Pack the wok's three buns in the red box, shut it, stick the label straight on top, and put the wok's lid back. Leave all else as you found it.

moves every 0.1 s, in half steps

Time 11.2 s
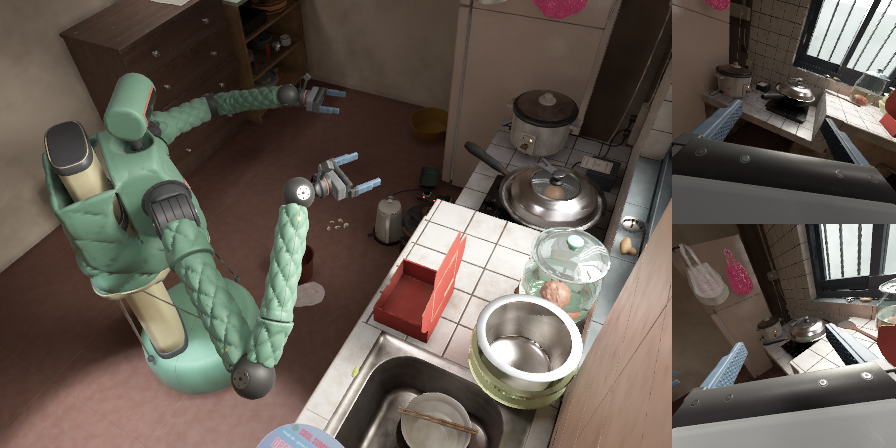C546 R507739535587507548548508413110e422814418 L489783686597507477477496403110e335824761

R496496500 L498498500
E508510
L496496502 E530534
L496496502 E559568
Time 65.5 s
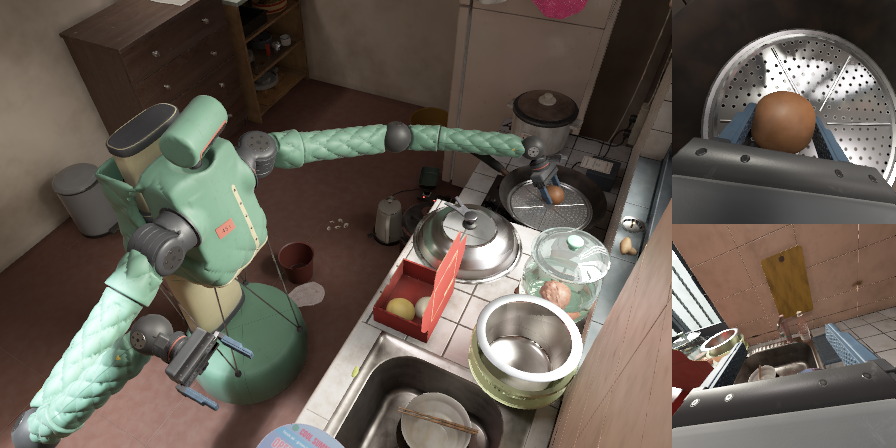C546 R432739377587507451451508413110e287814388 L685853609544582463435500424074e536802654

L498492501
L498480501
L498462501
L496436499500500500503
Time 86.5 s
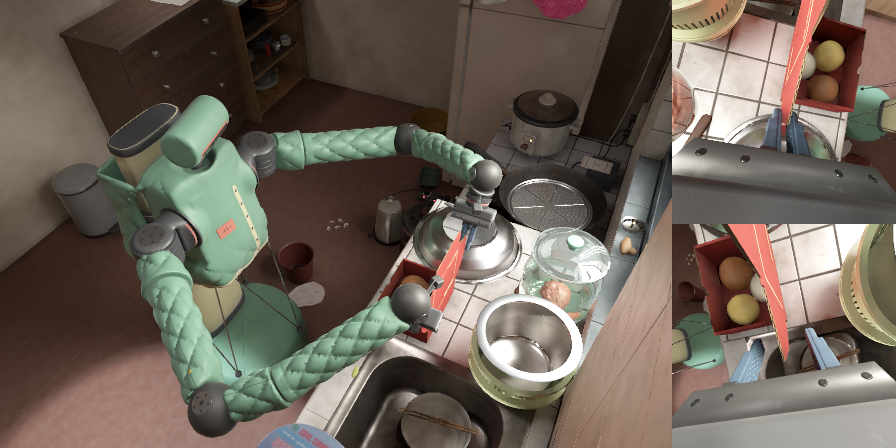C546 R536789438521591536586500449058e409776381 L573789499474586457414500551008e545788632

R498496501500500500496
R498496501 L496496501500500500497
R498496501500500500496
L497496499
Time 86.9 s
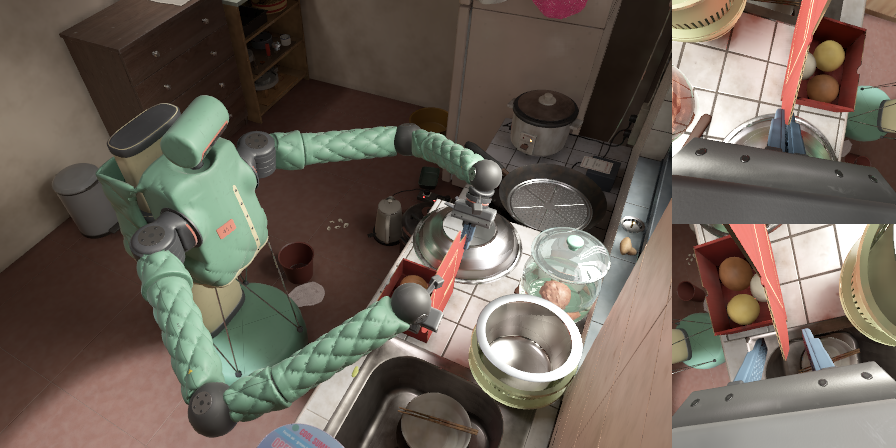C546 R536789438521591536586500449050e410776381 L573789499474586457414500551001e545789632

R497498499499500498496
hold
R496496499500500500496
R496496501
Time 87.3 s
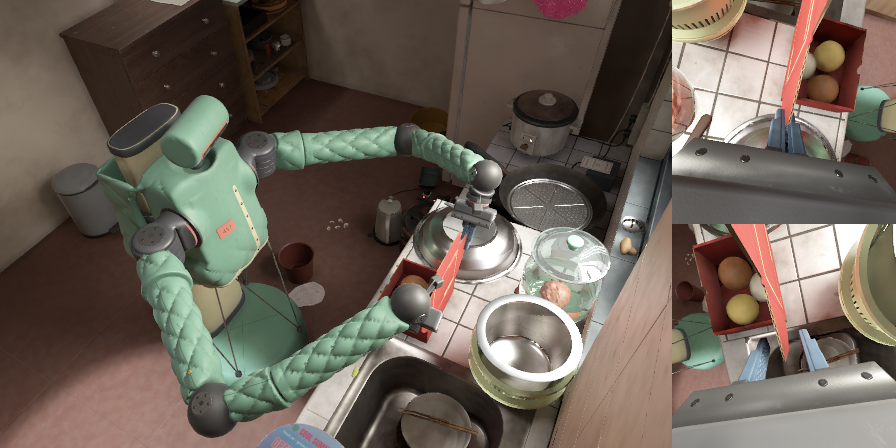C546 R536789438522591536586500449042e409776381 L573789499474586457414500551001e545788632

R498496501500500500496
hold
R497498499500500500496
hold
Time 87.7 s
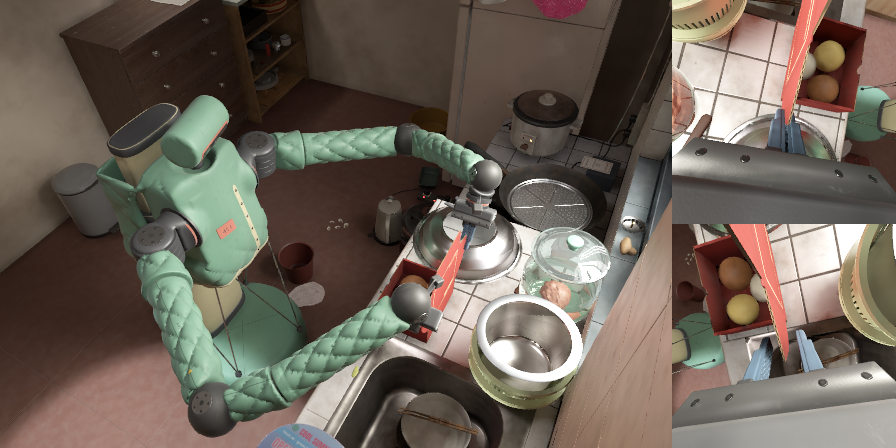C546 R536789438521591536586500449034e410775381 L573789499474586457414500551001e545788632

R496498501502500499496
R496496501
R497496499500500500496
hold
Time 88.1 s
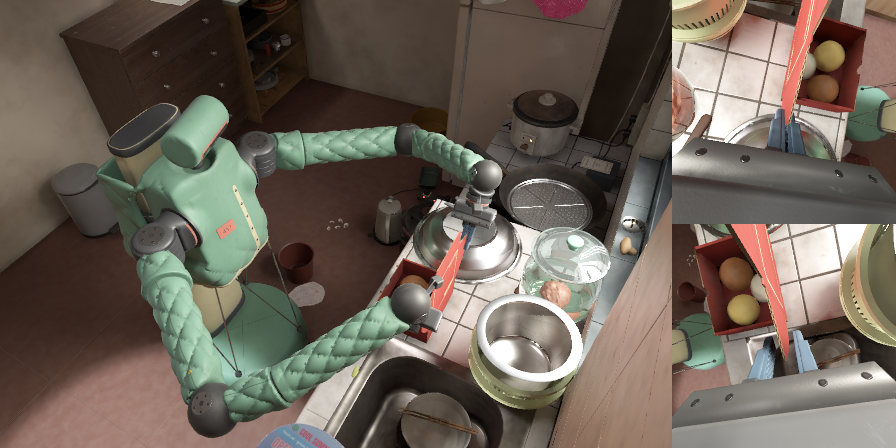C546 R536789438521591536586500449026e409776381 L573789499474586457414500551001e545788632

R498498501500500500496
hold
R496496499500500500496
R496496499
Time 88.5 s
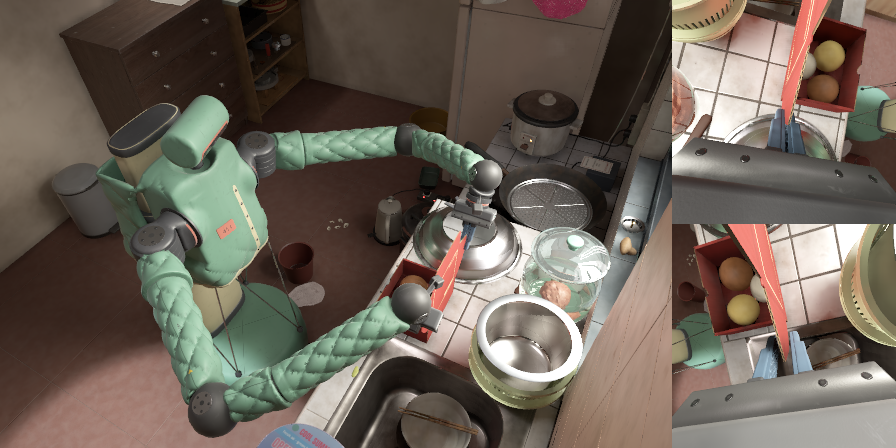C546 R536789438521591536586500449018e410776381 L573789499474586457414500551001e545788632

R497496499499500498496
R498498501
R498498501500500500496
hold
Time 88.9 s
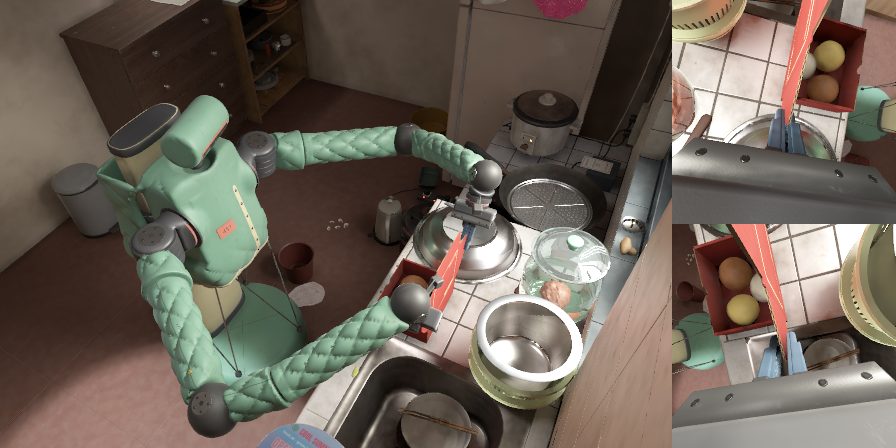C546 R536789438521591536586500449010e409776381 L573789499474586457414500551001e545788632

R497496499500500500497
hold
R496496499500502500497 L496496501
R494498502500506500500 L494496502500494500500
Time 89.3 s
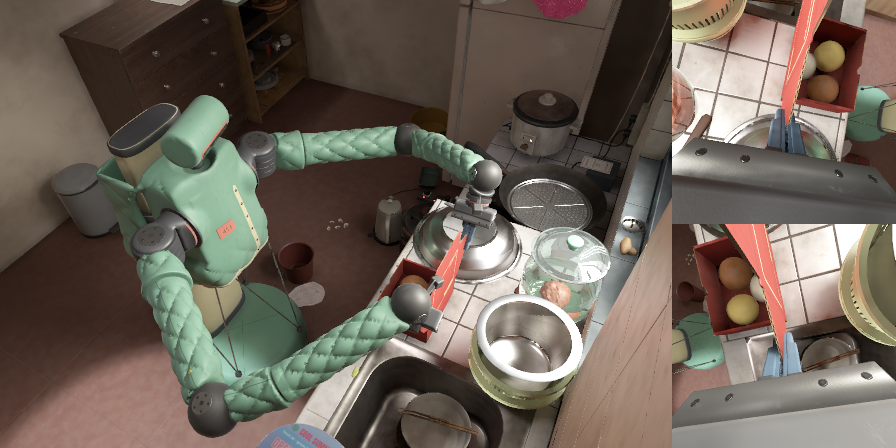C546 R536789438521591536586500448002e409776381 L573789499474586457414500551001e545788632

R492498502500512500500 L492496502500488500500
R489498506500522500500 L489496504500478500500
R488498508500530500500 L485496505500470500500
R487498511500534500505 L483496505500466500500
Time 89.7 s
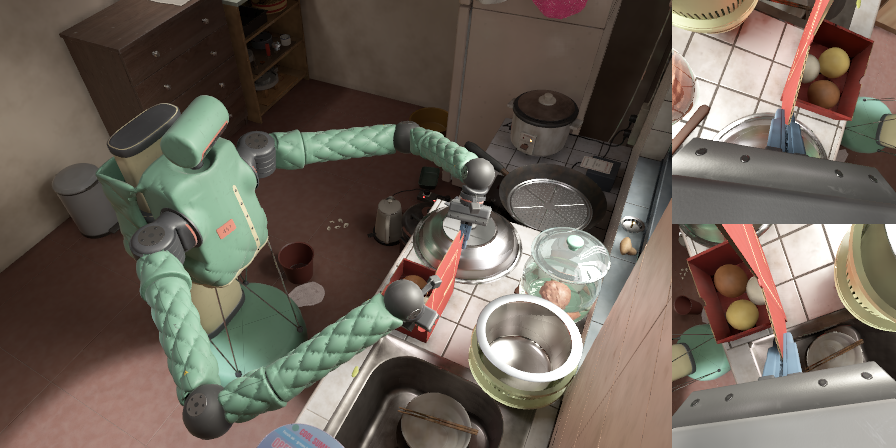C546 R535789439527591532577500436001e406775380 L571789499481586453407500537001e544788636

R488498510500536500500e492492496 L482496504500464500500
R489498512500538500500 L482496504500462500500
R489498512500538500500 L480496502500462500500
R489498512500538500500 L479498500500462500500
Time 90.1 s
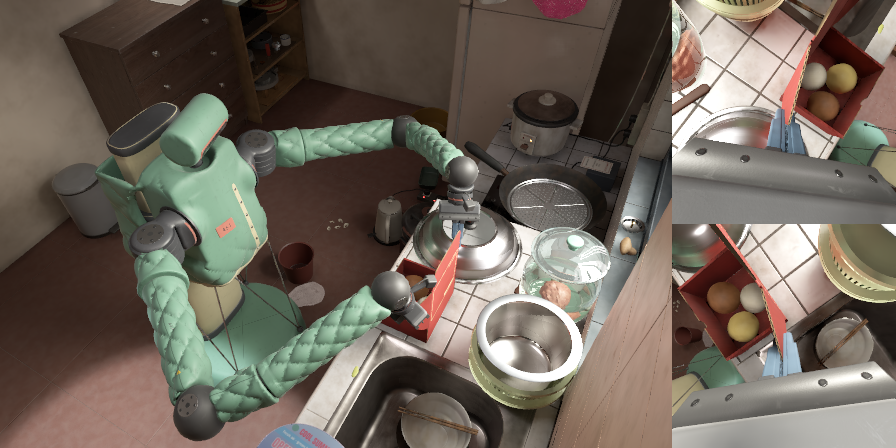C546 R533789441535591524556500417002e403773378 L567789500495586450401500511001e542787643

R489498512500538500500 L480496498500462500500
R492498513500538500500 L480496498501462502500
R492498515500536500500 L480496498503462501500
R494498514500536500500 L480496496502462499500
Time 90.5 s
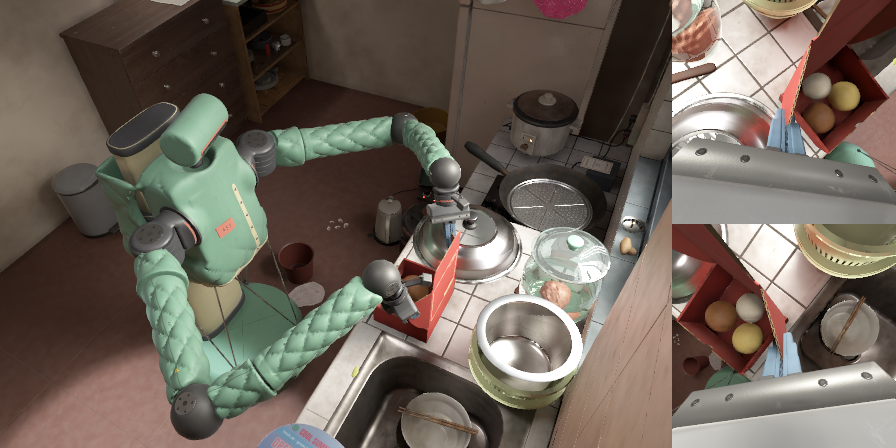C546 R531789444540591513530500405002e402770378 L564789500510586450402500482001e542785644

R494498514500536500500 L482496495500464500500
R495498516500538500500 L483496493501464502500
R497498516500538500500e523486512 L483496493501462502500
R497498516499536498500 L481498493500462500500e508494472
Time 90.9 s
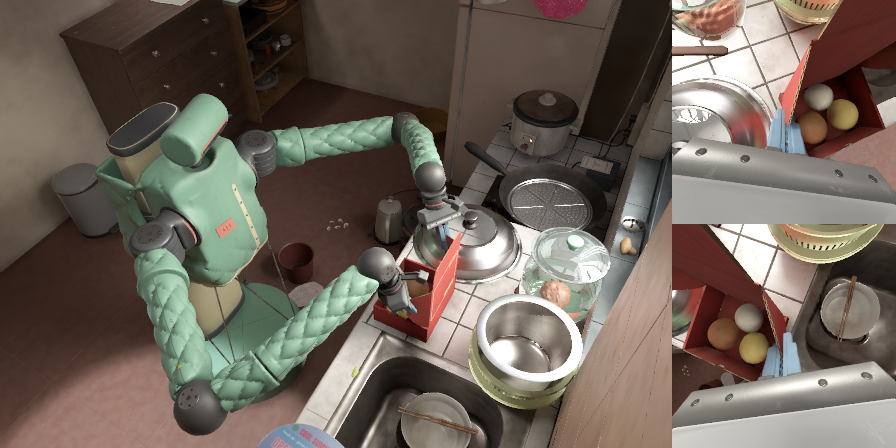C546 R531789447542591501502500400002e405767379 L561789499523586455411500455001e543784642

R497498516497536499500 L479498492499464498500e508490472
R497500516499536496500 L480498492499464496500
R495502516498536494500 L480500492497464497500
R497500516498536494500 L480500490497464497500
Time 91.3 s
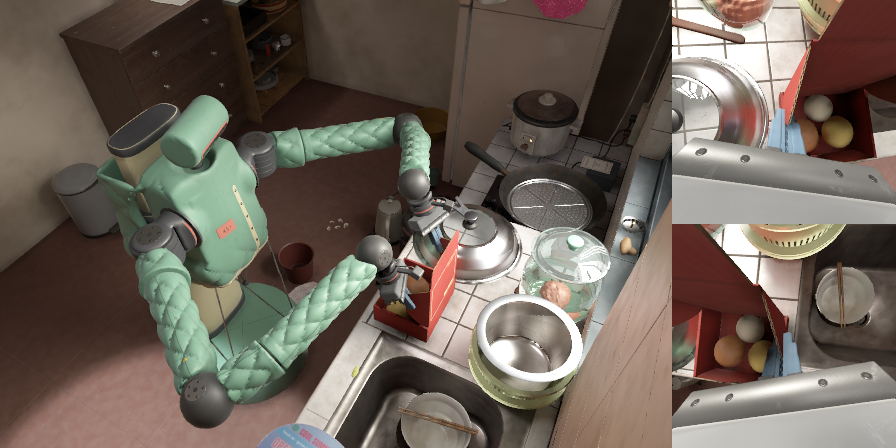C546 R531789450543590490478499402002e409764381 L557790498536585461425501434001e544782638

R497500516498536492500 L480500490494464496500
R497502516498536492500 L482500489494464496500
R497502516497534490500 L482500491494466494500
R492508515493528483500 L480506496489474487505
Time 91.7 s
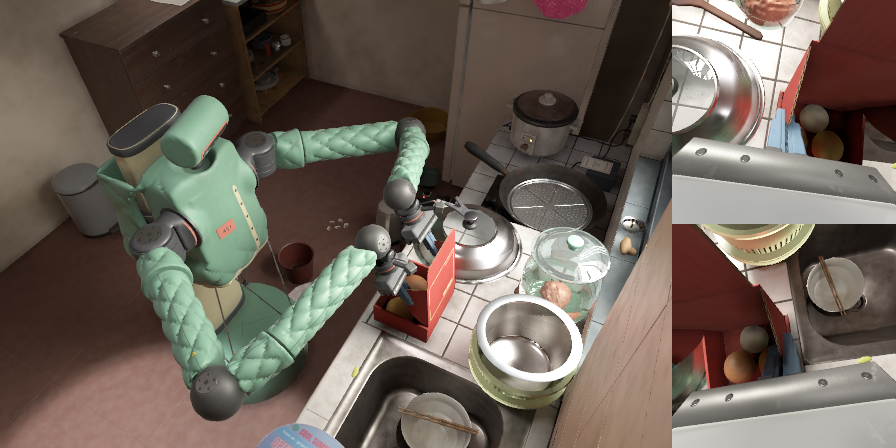C546 R531790454543586475449500414002e415762385 L553791495550581470448500414001e545782630

R484512516488518476500 L478512503485484480500
R478516516485508471500 L475516508481492474500
R476520512481502468500e487516492 L476520510482498470500
R478524509481498468500 L480524511483502468500
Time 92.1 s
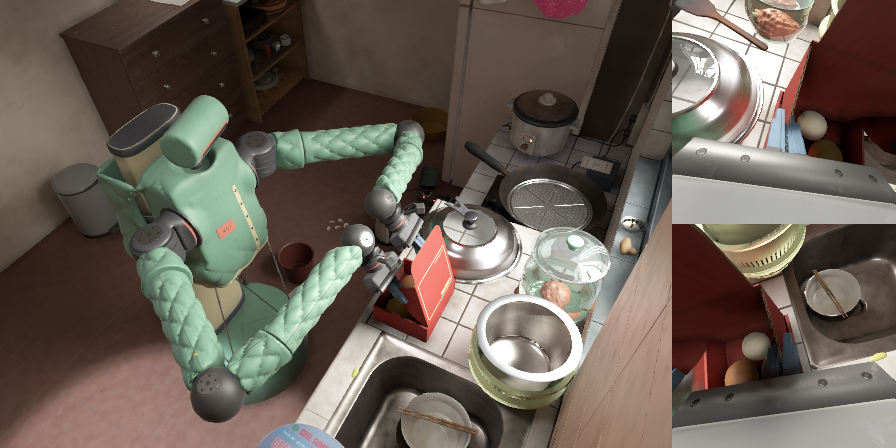C546 R527793457557573462443502418002e413764384 L549795497566566465455498411002e544787634

R480524509480496469500 L483524512483504468500e489532537
R481524506478494471500 L485524511486506469500e489532537
R482522504479492475500 L488522510488508470500e488532535
R484518501484494482500 L490518507493506477500e491528526
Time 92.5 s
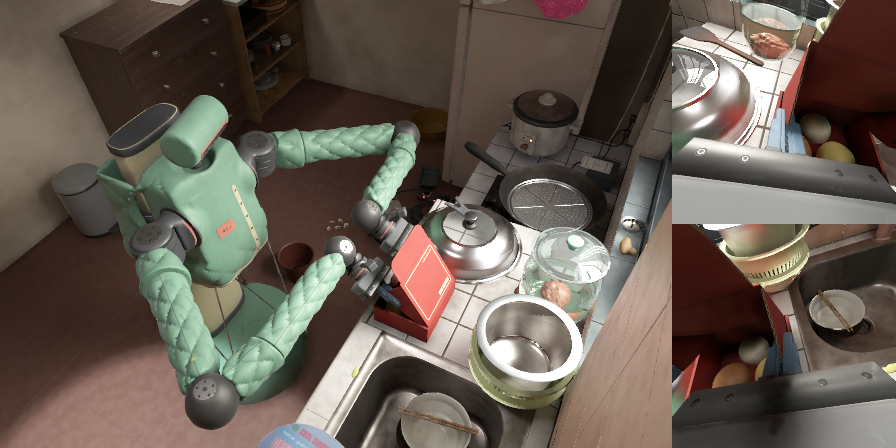C546 R523799459573552456447501415002e410768381 L546800499578544455450499413002e542793642

R490510501490496488500 L494508506495504485500e493516517
R494504500
L498500501
R496498499500500500500 L497498499
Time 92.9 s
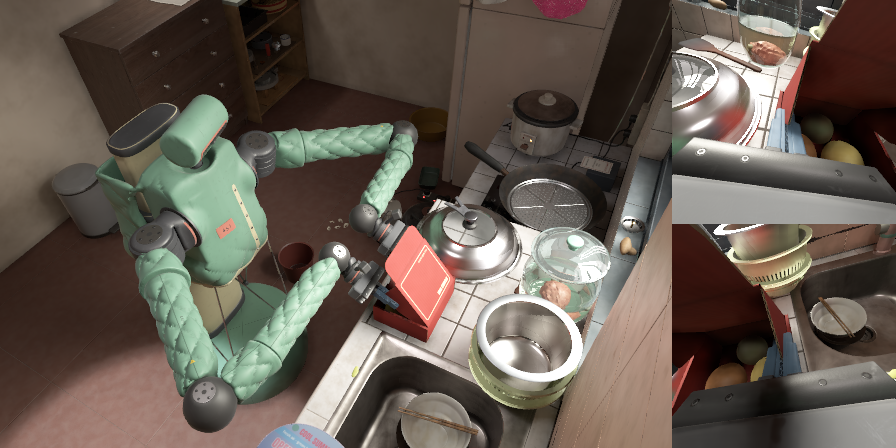C546 R522800459576546455449500414002e409769381 L546802500579537452448500414001e541795645

hold
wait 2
L497496499
L495496497
hold
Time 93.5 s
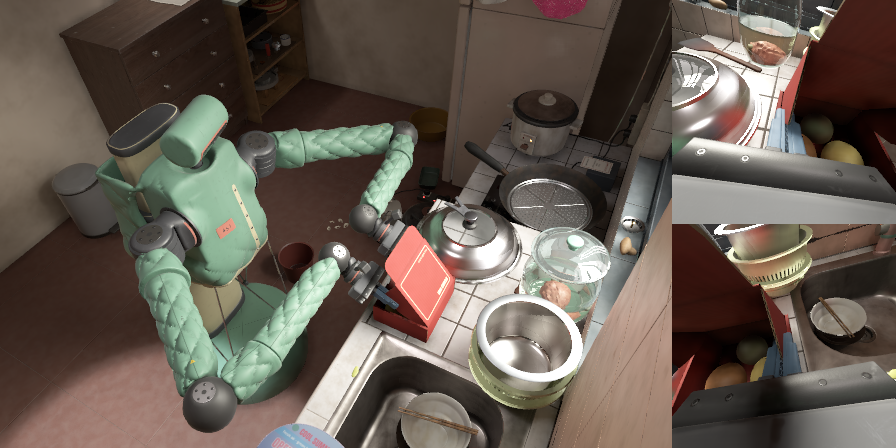C546 R522800459577546455449500414002e409769381 L546802500580537452448500414001e541795644

L497496497
hold
hold
R498498501500500500517
hold
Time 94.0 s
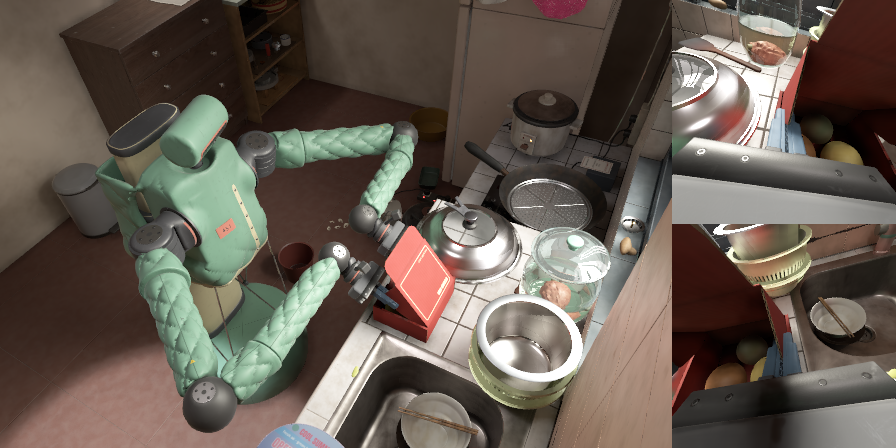C546 R522800459576546455449500414002e409769381 L546802499580537452449500414001e541795644

hold
hold
hold
hold
R490494503
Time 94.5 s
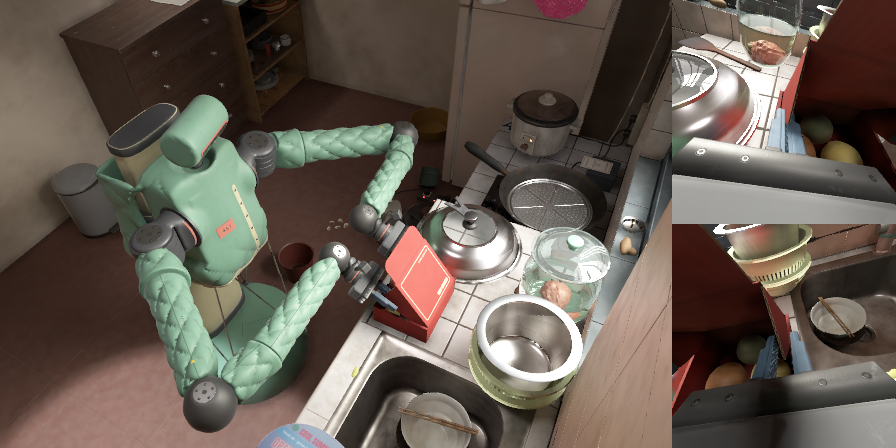C546 R522800459576546455449500414019e409769381 L546802499579538452448500414001e541795644

R478492509
R464488518
R450484527
R449482525498496501528e490494495
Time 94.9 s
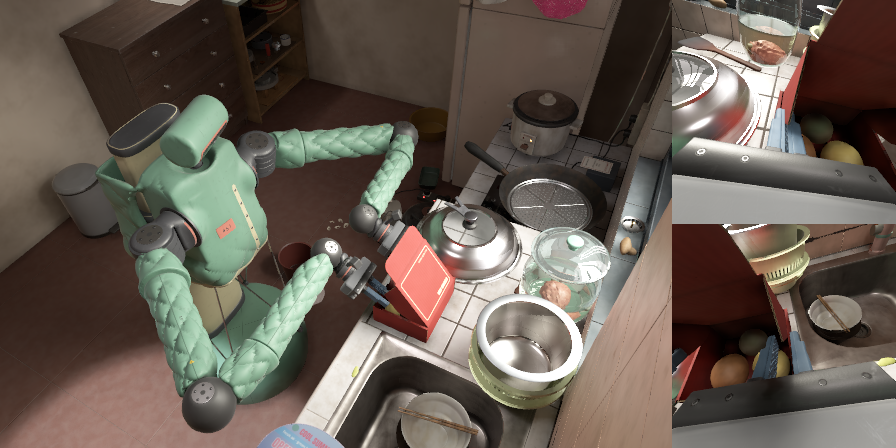C546 R515798463576546455449500414019e408769381 L546802499579538452448500414001e541795644

R462480512496490501500e479490492
R474476498494484502500e458484482
R481472487493476504500
R482468483491470505500
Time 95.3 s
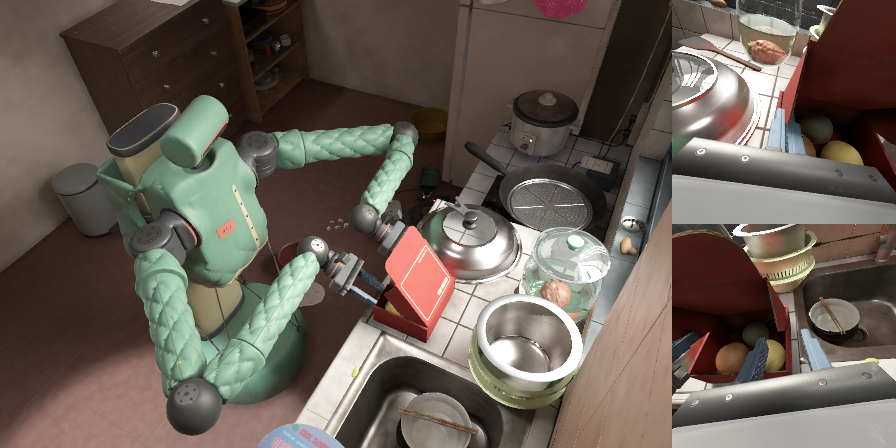C546 R509794463581546462460495408047e400765377 L546802499579538452448500414001e541795644

R481466481489466506500
R479466481489464506500
R479466481489464506500e411480478
R482464483489464506500
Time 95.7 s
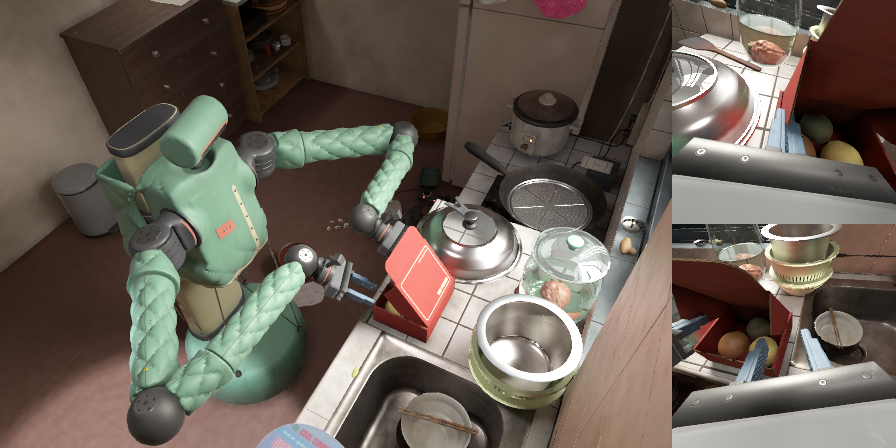C546 R506787459586547480485486402047e381761372 L545802499579538452448500414001e541795644

R487462485489464506500
R498462486489466506500
R510460486489466506500
R522454489487464506500e475474500
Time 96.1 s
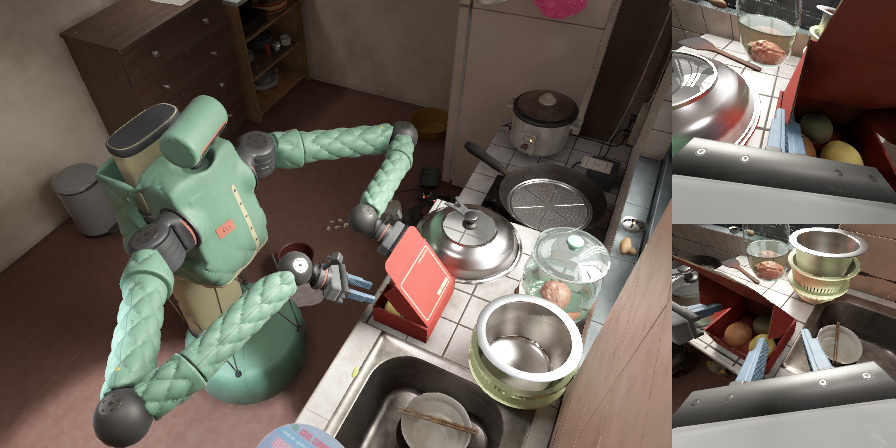C546 R505779456587550499512477403047e367756370 L545802499579538452448500414001e541795644

R529454493487464506500e490468503
R531452492489466506500e502466508
R533454492489466506500e508472506
R534454493489466504500e520474508
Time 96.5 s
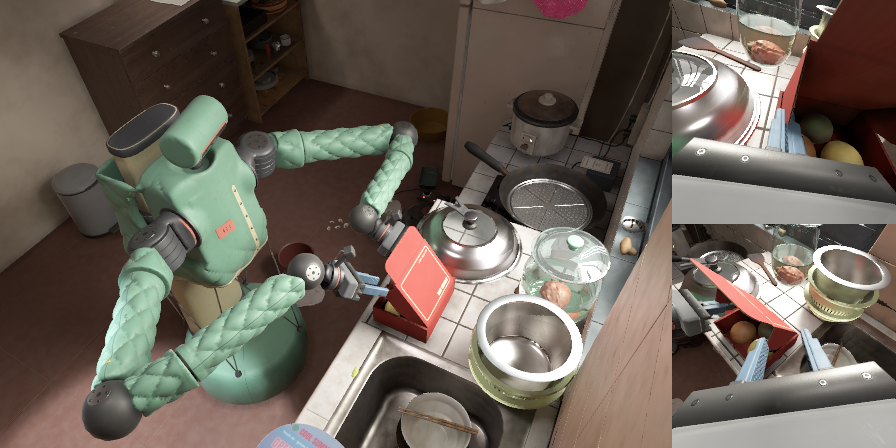C546 R512770454582555517538470412047e366748371 L545802499579538452448500414001e541795644

R535454497489466504500
R537460509489466506500
R541470531487464506500
R547480556487466506500
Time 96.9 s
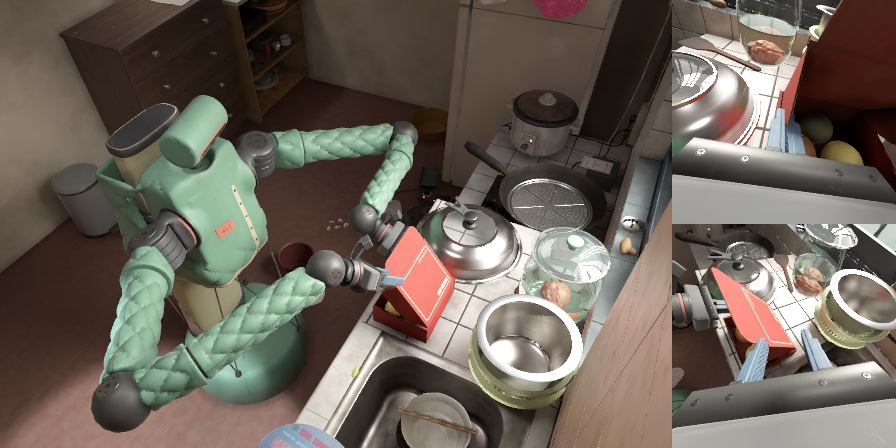C546 R521762456573560532560465428047e374744373 L545802499579538452448500414001e541795644

R550494577489468506500
R550500591490470503500e605492532
R548504590490474503500
R536506581492478502500
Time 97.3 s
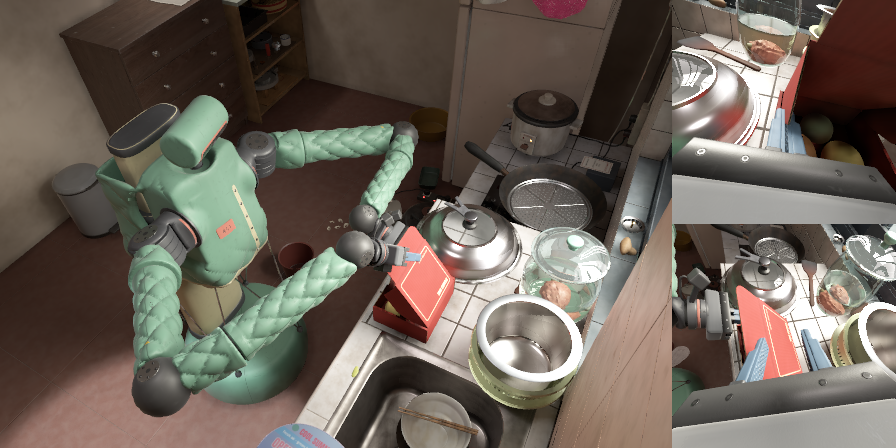C546 R532762473563565543575463446047e394741379 L546802499579538452448500414001e541795644

R516516568494486502500
R496520552498492501500
R484522537
R483528526
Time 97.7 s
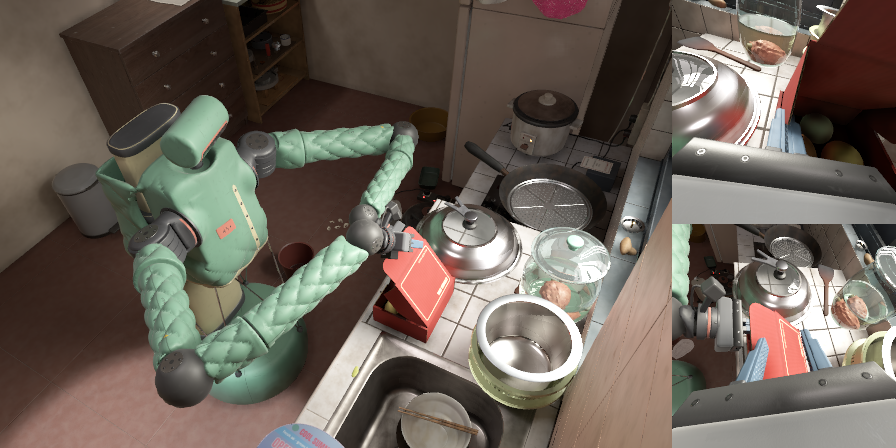C546 R534766484559567546580463452046e402741383 L546802499579538452448500414001e541795644

R487532517
R493538511e508516499
R499544504 L497496499
R506548500500500500494
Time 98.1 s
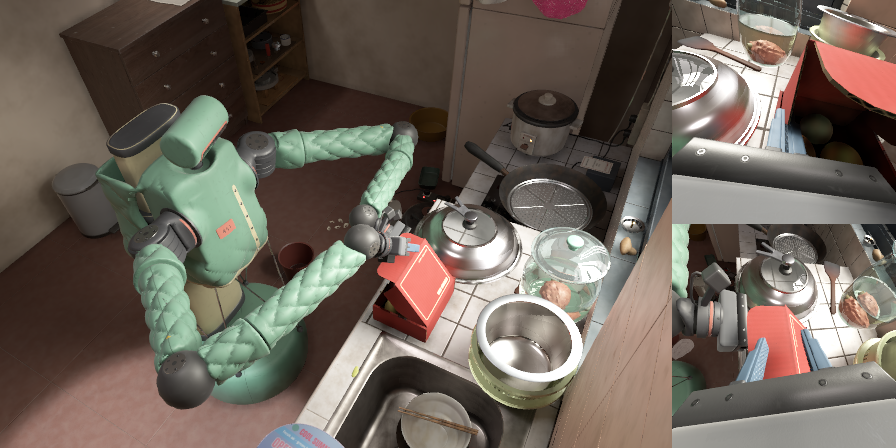C546 R532774488558567546580463453047e403743382 L546802499579538452448500414002e541795644

R513550496 L496496499501500497500
R517542495
R518526492 L496496499
R513512489
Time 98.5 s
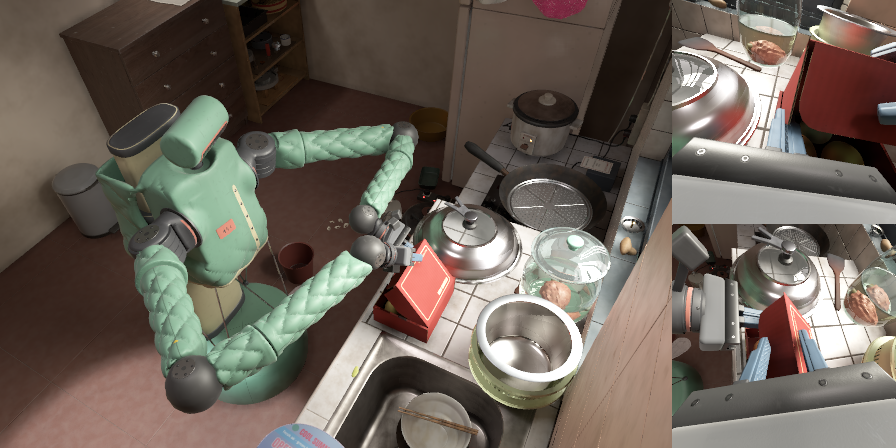C546 R536783487558567546580463453041e406748382 L546802499579538452448500414002e541795644

hold
hold
R497498499
hold
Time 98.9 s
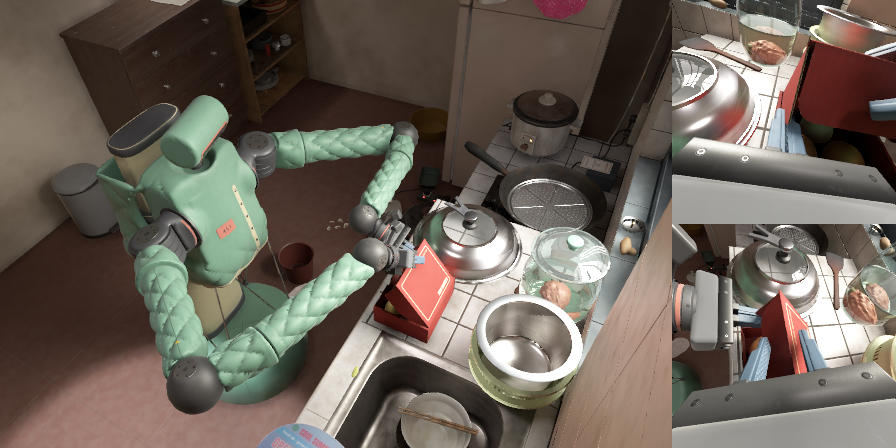C546 R537784486558567546580463453041e406749382 L545802499579538452448501414001e541795644

L497496499499500498517
hold
hold
hold
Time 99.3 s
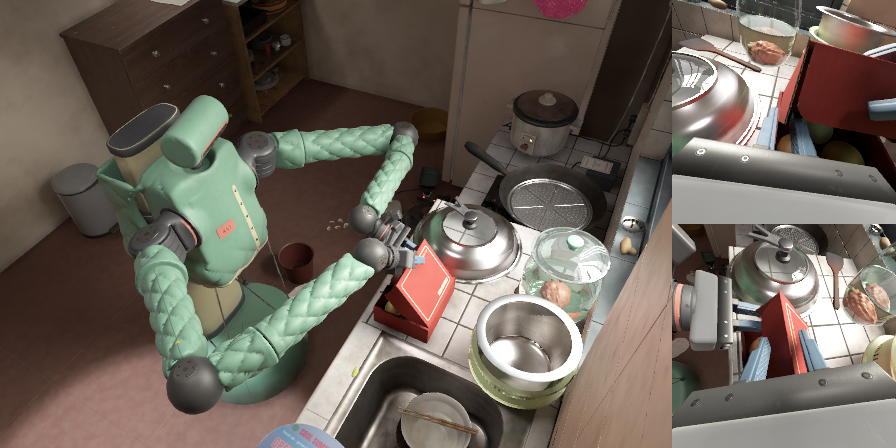C546 R537784486558567546580463453041e406749382 L545802499580537452448501414018e541795644

L491494505
L479488513
L465484522500502500500
L450486528e496494514
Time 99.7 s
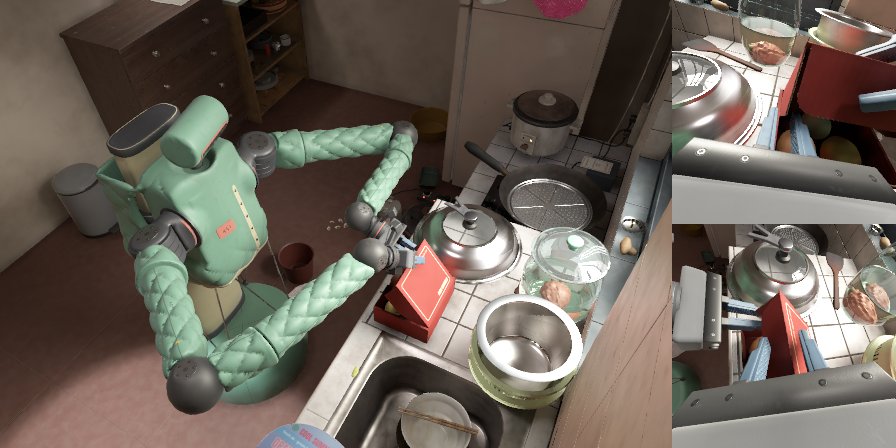C546 R537784486558567546580463453041e406749382 L541800502579537452448501415018e541795645

L453488532502504499500e495492523
L472488532504510501500e488488542
L493486532507518502500e480484567
L508480539509526501500e466468591
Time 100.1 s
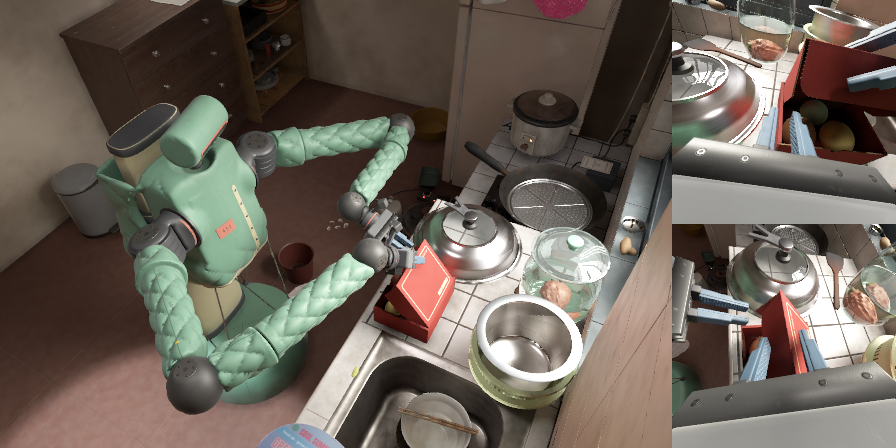C546 R537784486558567546580463453041e406749382 L536798509575539447442503419018e538791654

L515480541511532503482
L522480535511536503500
L528482521511536503500
L535488499513536502500
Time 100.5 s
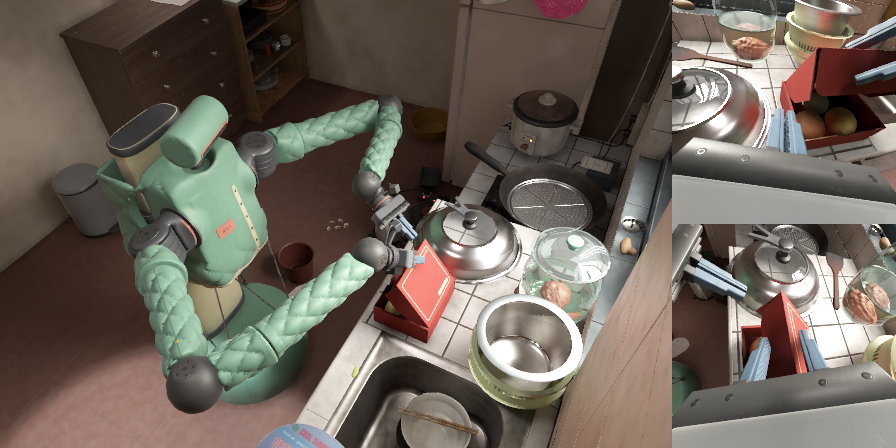C546 R537784486558567546580463453041e406749382 L541795516560545434423508436000e528784675

L544494480514536504500
L550498471512538505500
L551498469511536503500e508482491
L551498469511536503500
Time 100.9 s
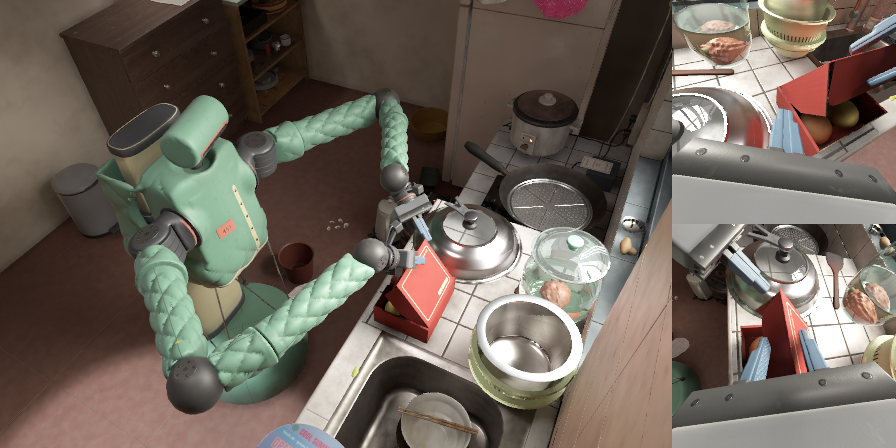C546 R537784486558567546580463452041e406749382 L552795511539553425409510460000e527780677

L547496468511536503500
L548498468511536503500
L546500466511536501500
L543506463511536503500
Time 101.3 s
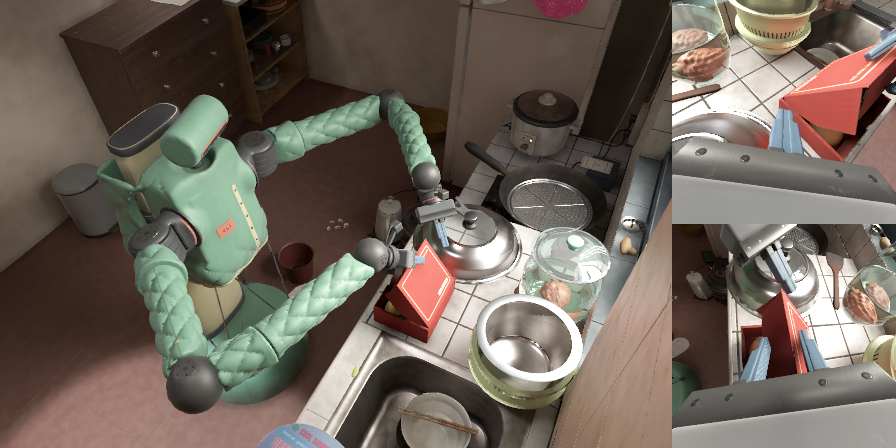C546 R537784486558567546580463453041e406749382 L563795504517560422401511487000e532778670

L535512459511536503500
L530520455513536502500
L526526450513536502500
L523530447511536501500
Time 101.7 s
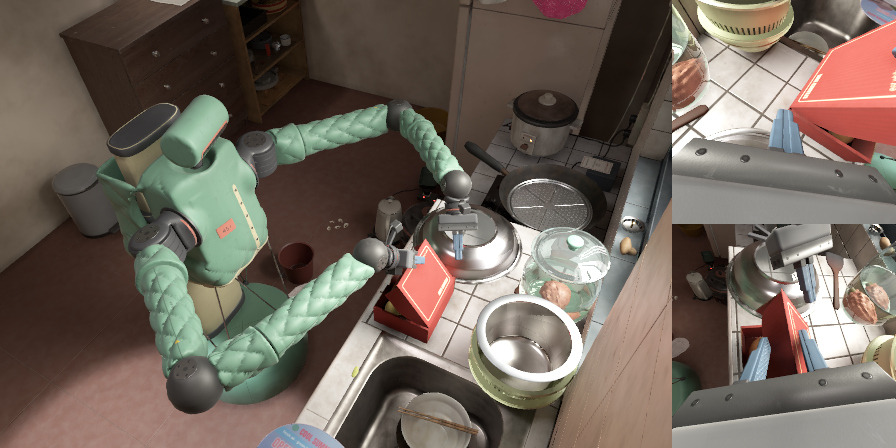C546 R537784486558567546580463452041e406749382 L570800494494568427401508515000e539780655

R494502502499500498500 L516532445511536501500e532520402
R485512507496500495500 L507536443513536502500e530512396
R478526511495500491497 L489536440513534502500e525514395
R473538513494502487509 L470536438511534501500
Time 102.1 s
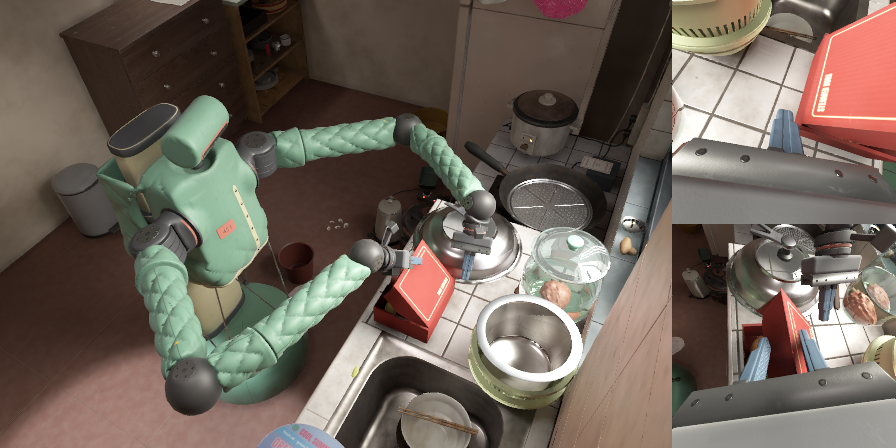C546 R535786487560566545579460453041e404749382 L573807484477573436408504539000e544783635

R473542515492500488500 L458530446509530501500
R477542514492500488500e501520496 L457524463509520501500
R482538510494500489500e504520499 L462512481504512501500
R486532509495500491500 L465502494
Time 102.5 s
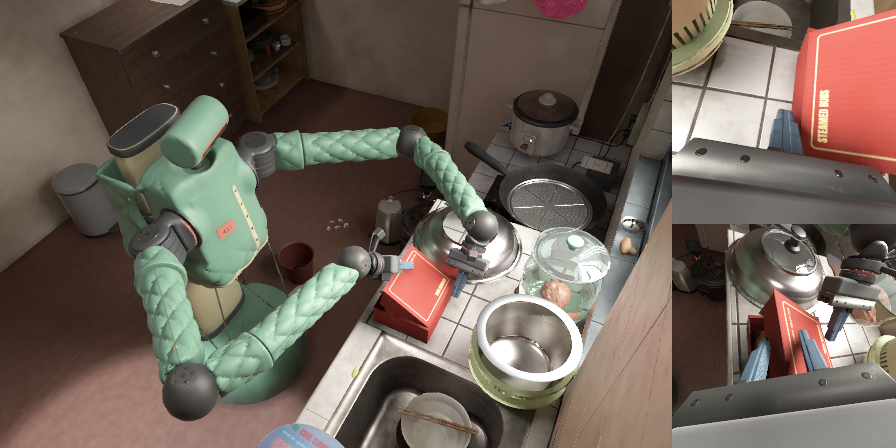C546 R530796490567562541574450455040e403752380 L564814473464576447417500556000e546785623

R487532506496500493500 L473498502
R489532506496500493500 L486496502
R491526505496500495500
R491514505501500502500 L496498499502500499500
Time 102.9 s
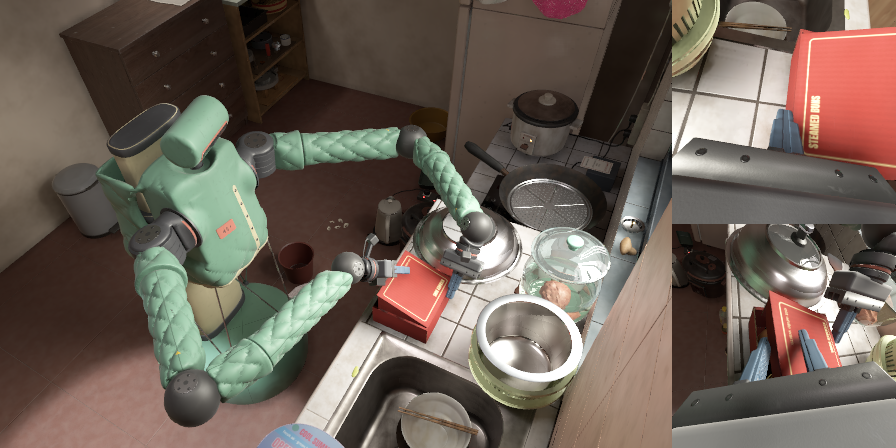C546 R528803491570560539571444457040e403757379 L561814473463576446418500557000e546785624

R485502507506500511500
R477498514510500518500 L498496501
R474502517514500523500e505492503
R475510514517500526500e508496504
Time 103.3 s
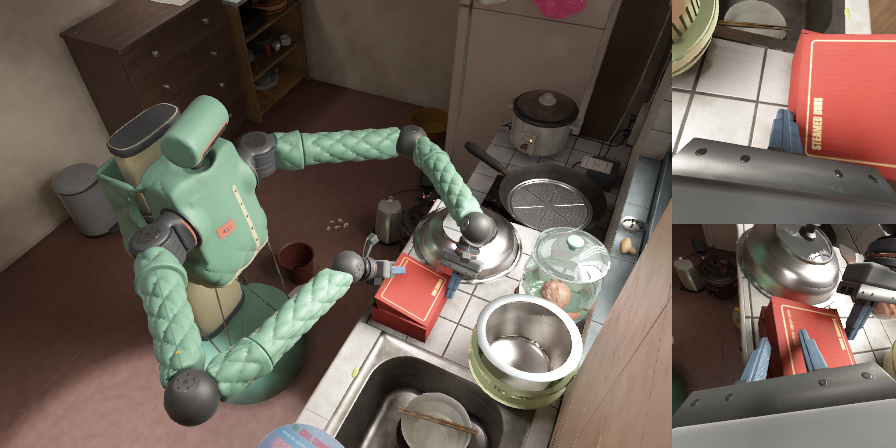C546 R524804493563565543577456454040e403755380 L560814473463577447418500557000e546785624

R482518510515500527500
R489520506514500525500
R492520502513500521500
R492516502509500516500
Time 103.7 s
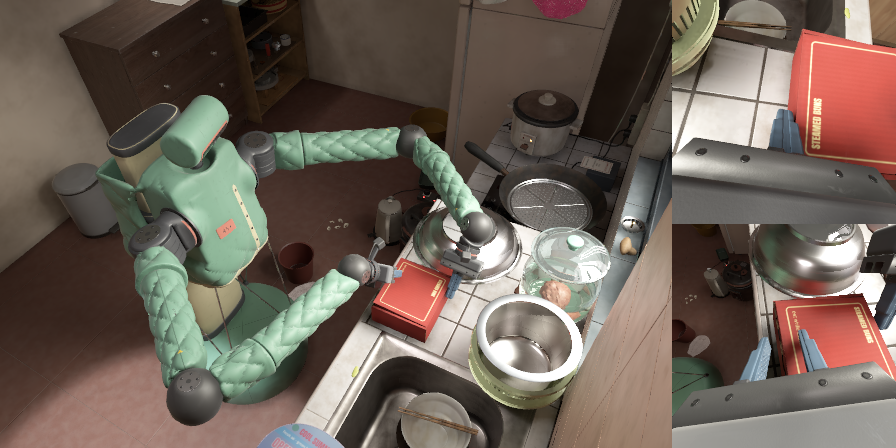C546 R522809495550570551583476450040e404757380 L561814473463577447418500557000e546785624

R494512502505500509500
R496510501
R498510501
hold
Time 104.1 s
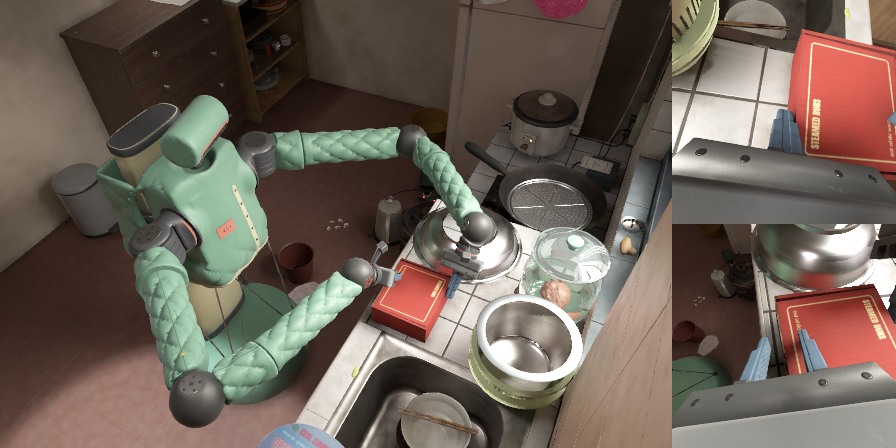C546 R521811495548571552584481449040e404759380 L560814473463577447418500557000e546785624

hold
hold
R498488492504500505460 L513492506
R496472482505500509500 L526480515
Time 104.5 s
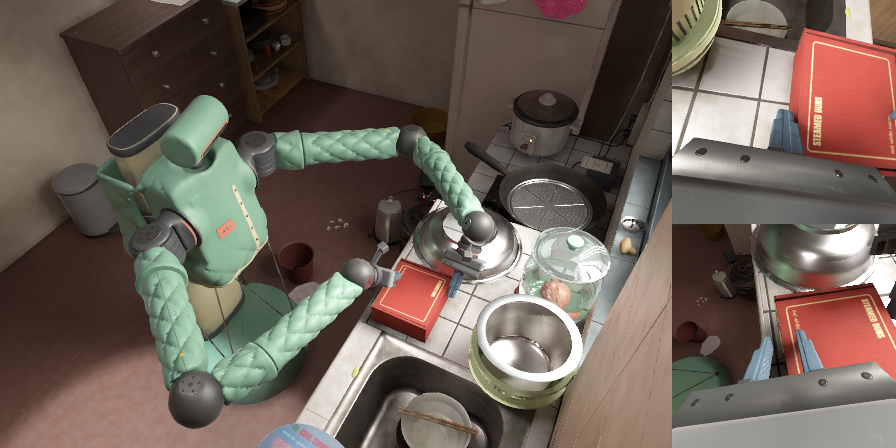C546 R521810494546571553584483449023e404759380 L563813474464577447418500557000e546785624

R493448464508500512500 L532458528
R487432452511500515500e474502490 L529438539
R470428438511500513500e455500483 L533422550
R455438432507500510500e440508477 L533420559501500497536
